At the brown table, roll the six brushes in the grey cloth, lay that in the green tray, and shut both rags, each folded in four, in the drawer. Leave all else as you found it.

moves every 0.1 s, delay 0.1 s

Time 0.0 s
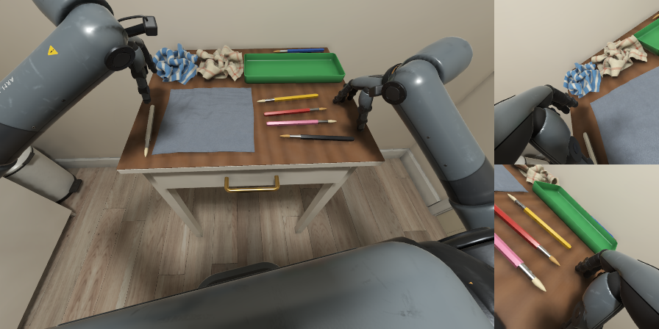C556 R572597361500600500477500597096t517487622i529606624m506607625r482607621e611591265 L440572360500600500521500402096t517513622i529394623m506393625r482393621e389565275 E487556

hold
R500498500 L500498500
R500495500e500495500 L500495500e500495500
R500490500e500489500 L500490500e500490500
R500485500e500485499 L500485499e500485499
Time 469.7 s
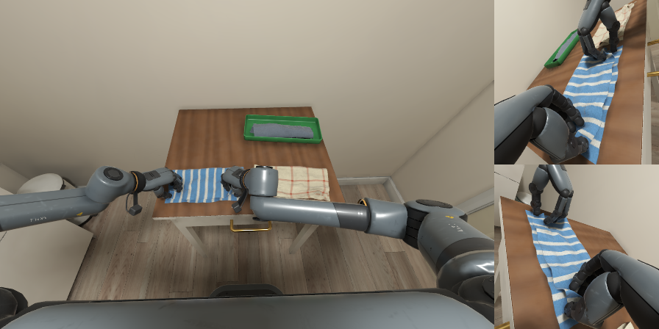C553 R487655336495600505431494573020t517528624i525564624m506565624r486565621e590597285 L435654334505600505433507427018t517470623i525436625m506436625r486436621e375553261 E498554

R502500497t500498500i500503500m500502500r500503500 L499499498t500502500i500499500m500498500r500498500
R502500497t500494500i501506500m500506500r499506500 L498500498t500506500i501494500m500494500r499494500
R502500498 L498500498m500496500r500496500
L499500498
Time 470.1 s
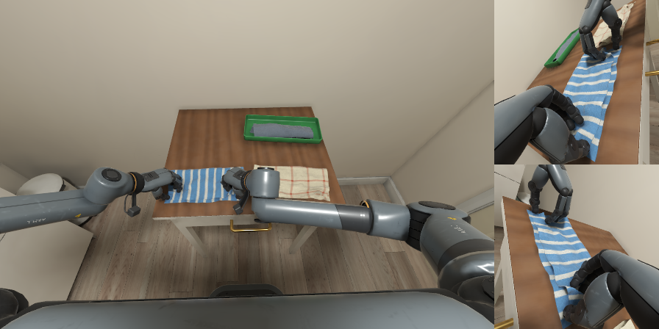C553 R488655334495600505431493573029t517524623i526570624m506570624r485570621e591597284 L435654334505600505433507427027t517475623i525432625m506431625r485431621e374553259 E498554

hold
hold
hold
R500494500 L500496500
R501489499501500500500 L500492500
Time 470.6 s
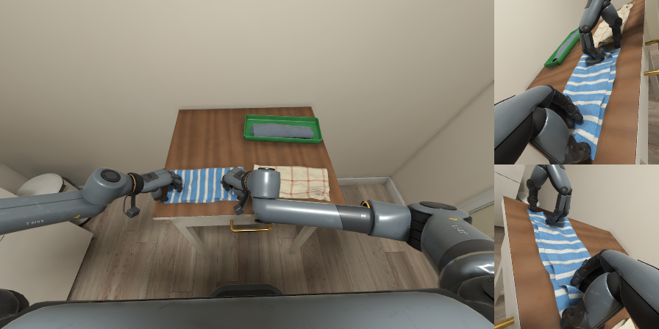C553 R488655334495600505431494573036t517521623i526573624m506573624r485573621e592597284 L435654333505600505433507426033t517478623i526428625m506428625r485428621e374553259 E498554

R504484498502503501500e507496498 L500486502500501500500
R507482496503506502500e509499492 L501482503499503500500
R510482493505509504500e510504484 L501480505500507500500
R513484492506512504500 L500480507500509500500
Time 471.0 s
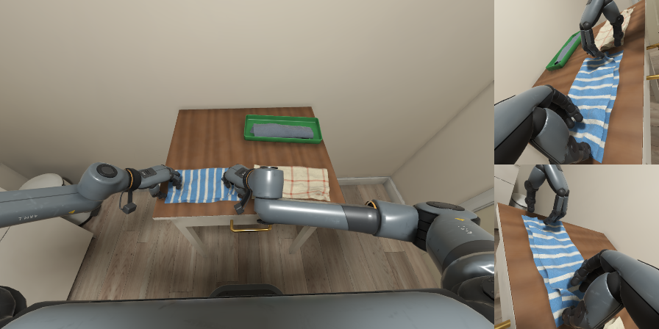C553 R490648334494600508435490575036t517521623i526573624m506573624r485573621e594596283 L435649334505600505431507428033t517478623i526428625m506428625r485428621e374548259 E498554

R512487493505511504500 L500483508500509500500
R509490495504509503500 L500487507500508500500
R506493497503506502500 L500491504499506500500
R504496498502504501500 L500494504
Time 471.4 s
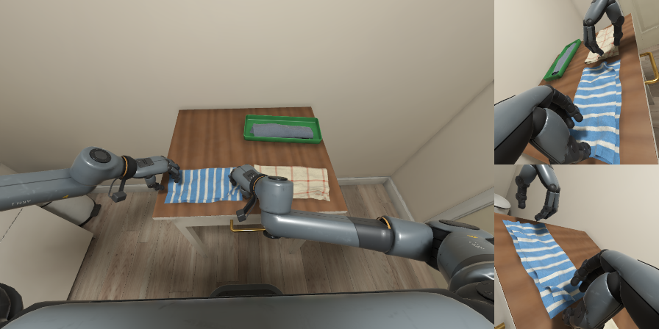C553 R494642331490598516448481583036t517521623i526573624m506573624r485573621e598599275 L435642337506600504422507438033t517478623i526428625m506428625r485428621e374545260 E498554

R502498499 L500498502500501500500
L501499500
hold
hold
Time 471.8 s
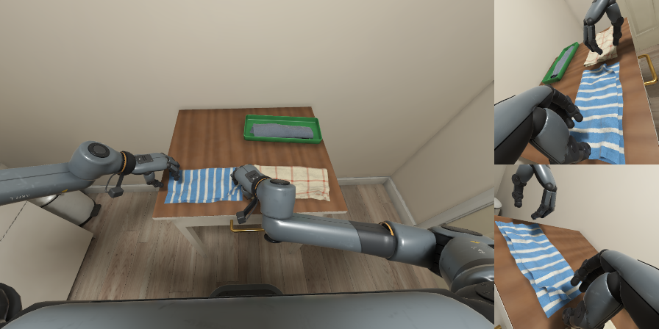C553 R495641331490598519451479585036t517521623i526573624m506573624r485573621e598600273 L435640338506600504420507440033t517478623i526428625m506428625r485428621e375545261 E498554

R497502501499498499500
R493504504497496498500
R489506508495494497500
R486508510494492496500
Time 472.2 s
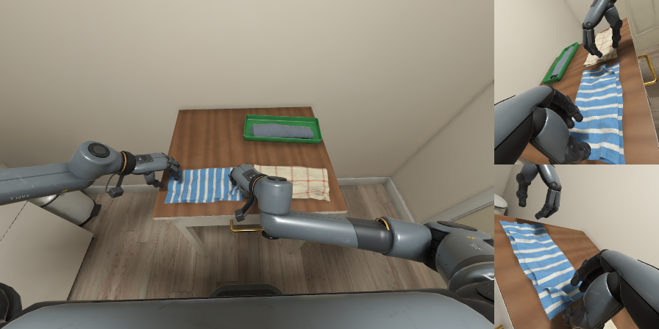C553 R493642332491598515448482583036t517521623i526573624m506573624r485573621e597599275 L435640338506600504420507440033t517478623i526428625m506428625r485428621e375545261 E498554

R483510512494490496500
R483511512493490496500
R486513509493492496500
R491515506495494496500
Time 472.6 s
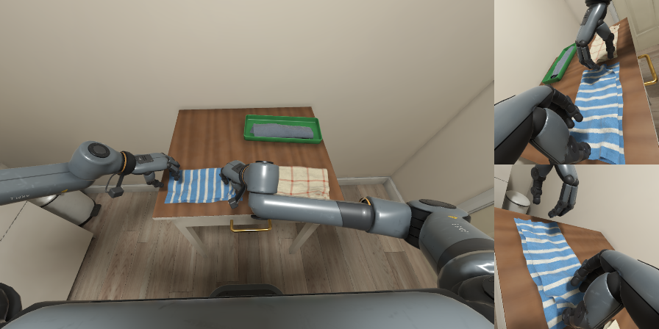C553 R487647336496600504436494576036t517521623i526573624m506573624r485573621e591597285 L435640338506600504420507440033t517478623i526428625m506428625r485428621e375545261 E498554

R495515504496496497500
R498513502497497498500e494497508
R499510501498498498500
R500506500
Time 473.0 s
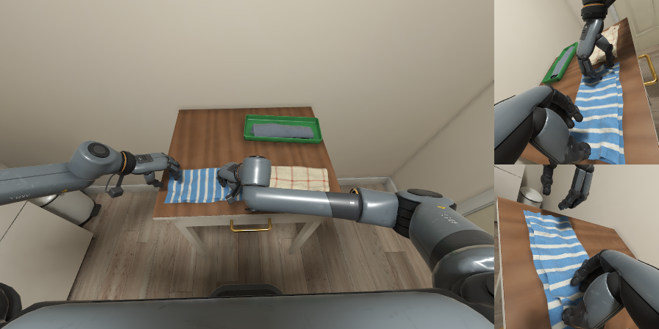C553 R485654337501600499431502572036t517521623i526573624m506573624r485573621e586595290 L435640338506600504420507440033t517478623i526428625m506428625r485428621e375545261 E498554

R503502498
R506501494
R508500492
R509500490
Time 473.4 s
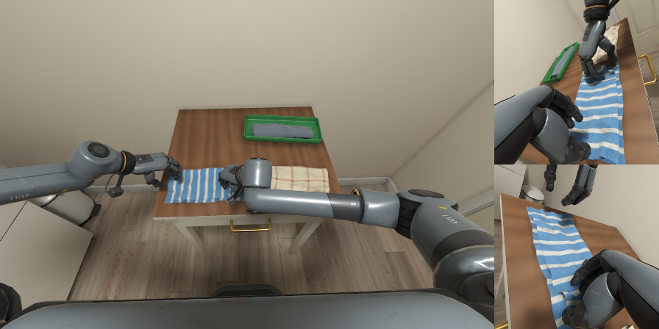C553 R486655336502600498431502572036t517521623i526573624m506573624r485573621e587595290 L435640338506600504420507440033t517478623i526428625m506428625r485428621e375545261 E498554

R509500490
R509500490
R509500491
R510500490
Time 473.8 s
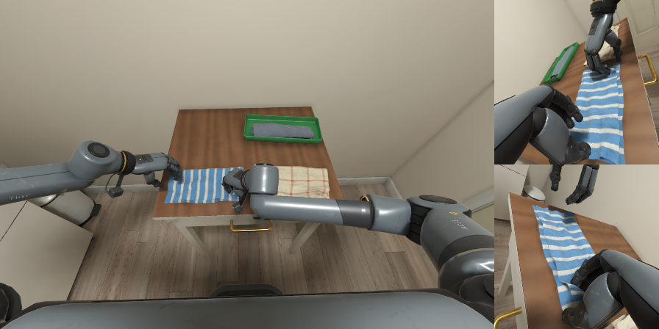C553 R490654332501600498431502572036t517521623i526573624m506573624r485573621e591595287 L435640338506600504420507440033t517478623i526428625m506428625r485428621e375545261 E498554

R509500490
R508500492
R506501494
R504500496
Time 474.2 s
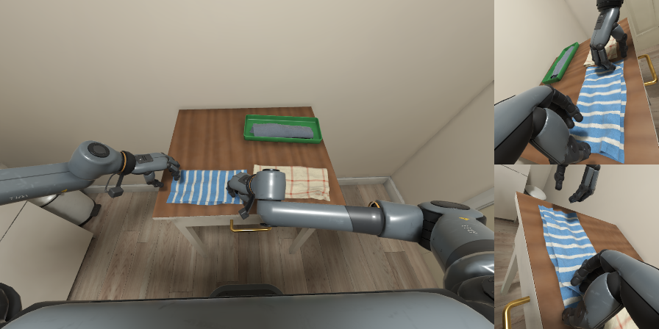C553 R494654328501600498431502572036t517521623i526573624m506573624r485573621e595595284 L435640338506600504420507440033t517478623i526428625m506428625r485428621e375545261 E498554

R502500498
hold
hold
R500497500
R500493500
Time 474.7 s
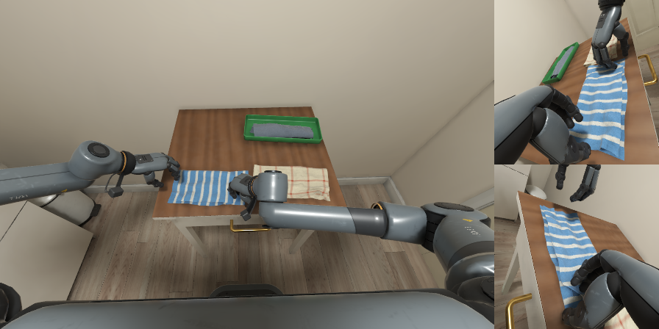C553 R495655327501600498431502572036t517521623i526573624m506573624r485573621e596594283 L435640338506600504420507440033t517478623i526428625m506428625r485428621e375545261 E498554

R500489500
R500487500501501500500
R502486499504503503500
R503488499507506506500
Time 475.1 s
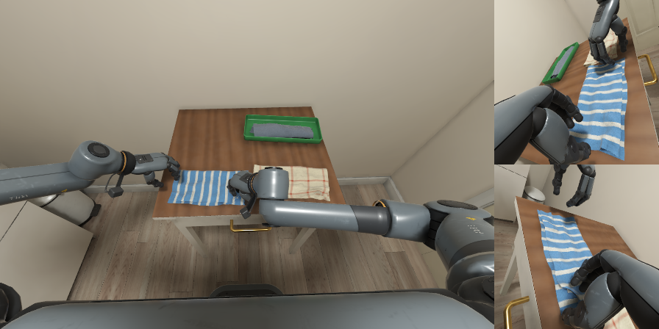C553 R495650327501600500432501573036t517521623i526573624m506573624r485573621e597593283 L435640338506600504420507440033t517478623i526428625m506428625r485428621e375545261 E498554

R502492498507506506500
R501494498506505505500
R501496499504503503500e503502492
R501497500502502502500e503499496
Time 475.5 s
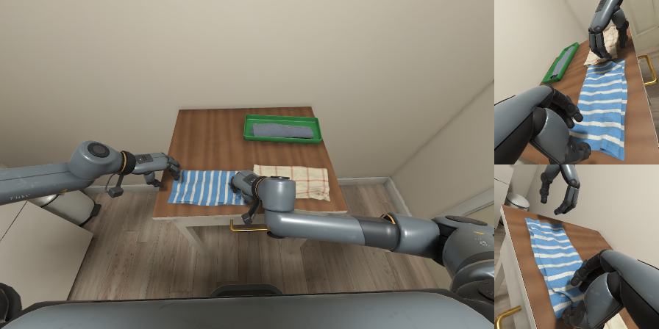C553 R495646327493599509438488578036t517521623i526573624m506573624r485573621e600596277 L435640338506600504420507440033t517478623i526428625m506428625r485428621e375545261 E498554

hold
R500500500
hold
hold
B496500500
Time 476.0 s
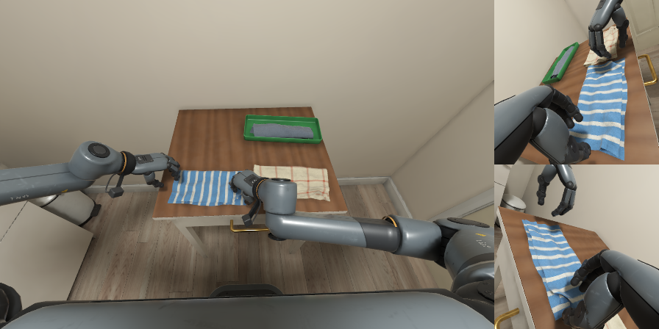C553 R495646327492599510439487578036t517521623i526573624m506573624r485573621e600596275 L435640338506600504420507440033t517478623i526428625m506428625r485428621e375545261 E498554

B485500500
B469500500
B455500499
B448500499
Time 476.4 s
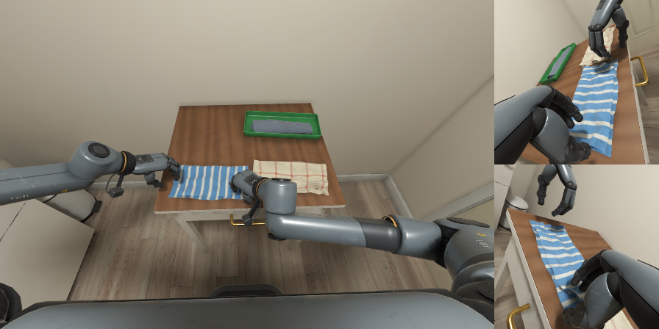C554 R495646326492599510439487578036t517521623i526573624m506573624r485573621e600596276 L435641337506600503420506440033t517478623i526428625m506428625r485428621e375545261 E498554

B447500499
B451500499
B462500499
R500502503500500500500 B476500499
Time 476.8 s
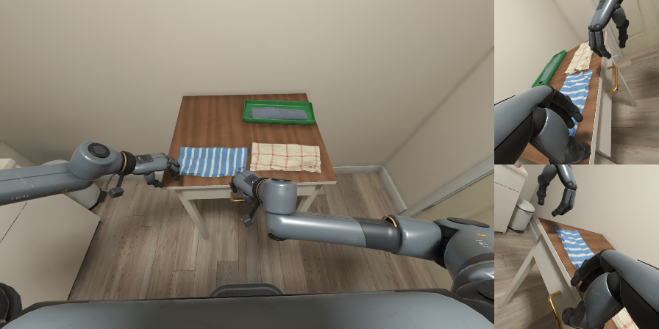C553 R495646327492599511439486578036t517521623i526573624m506573624r485573621e600596279 L435640338506600504420507440033t517478623i526428625m506428625r485428621e375545264 E498554

hold
hold
hold
hold
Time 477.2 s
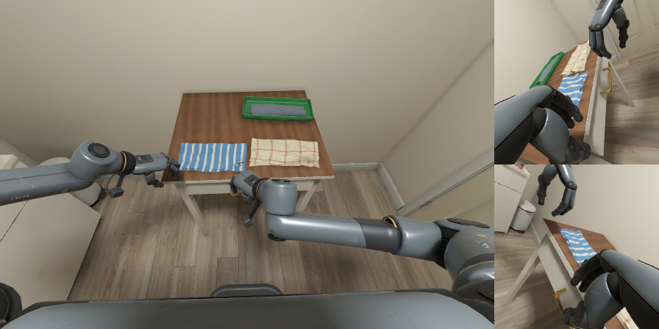C553 R495646327492599511439486578036t517521623i526573624m506573624r485573621e600596275 L435640338506600504420507440033t517478623i526428625m506428625r485428621e375545261 E498554

hold
R500498498
hold
hold
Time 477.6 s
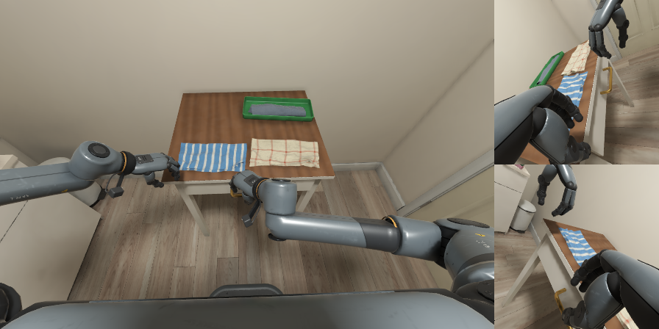C553 R495646327492599511439486578036t517521623i526573624m506573624r485573621e600596276 L435640338506600504420507440033t517478623i526428625m506428625r485428621e375545262 E498554

hold
hold
R501502498502502501500t500498500i500502500m500502500r500502500 L500499503500502500500
R502505498504504502500 L500498509500504500500
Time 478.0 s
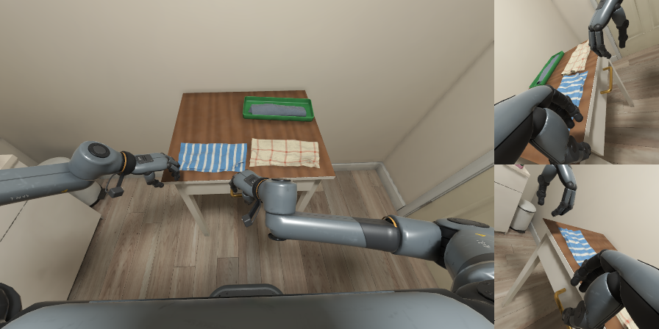C553 R495646327492599511439486578036t517521623i526573624m506573624r485573621e600596275 L435640338506600504420507440033t517478623i526428625m506428625r485428621e375545261 E498554

R504508498506506503500 L501498515500507500500
R505511497509508504500 L500498520500510501500
R505513496510509505500 L500497523500511501500
R505513495511510506500 L500497523500512500500
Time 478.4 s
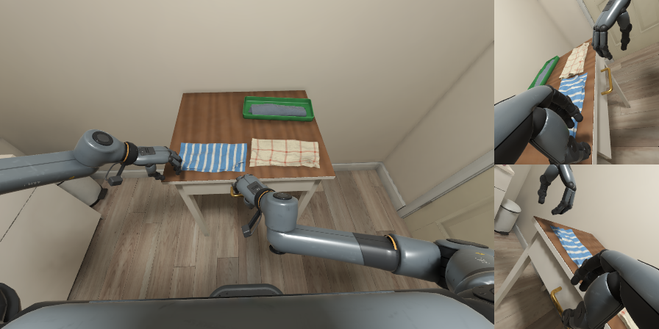C553 R497650326488597523449474582040t517519623i526575625m506575625r485575621e600601267 L435639345505600503413506451033t517478623i526428625m506428625r485428621e376547266 E498554

R505513495511510506500 L500498523500512500500
R505514495511510505500 L500498524500512501500
R505514496511510505500 L501498525500512501500
R505515498511510505500 L502500524500511501500
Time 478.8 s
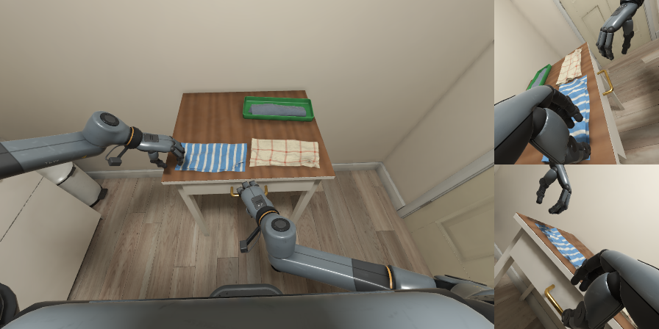C553 R499655325485590540465457583040t517519623i526575625m506575625r485575621e597609253 L435638356505600502406506467033t517478623i526428625m506428625r485428621e381552276 E498554

R505515501511510505500 L502502523500510501500
R504515504511510504500 L502504522500510501500
R503516507512510503500 L503505523500509501500
R503517510512510502500 L503507523500509501500
